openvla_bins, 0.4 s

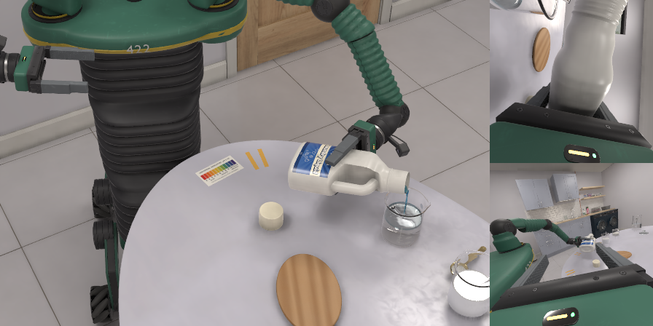R -349 -202 1716, 100 3 7, 3 67 -74, 110. L 199 27 1763, -63 56 -54, -12 -76 -64, 75. Base. Camera 1373, 0 -73 -68

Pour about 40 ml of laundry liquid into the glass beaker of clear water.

128 128 128 128 128 128 255 127 130 131 126 131 124 150 128 128 128
